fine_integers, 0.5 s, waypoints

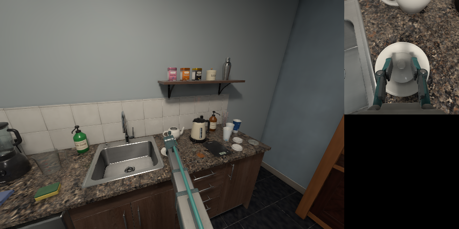R 874 -126 64, 68 -22 -70, -31 -95 0, 40. Base. Camera 43 139 659, 89 -31 -32, -33 -94 0
87423,-12604,6415,27543,-4354,11579,3974,0,0,0

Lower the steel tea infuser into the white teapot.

82214,-17919,14337,27130,-5645,11126,4566,-12,-1,0
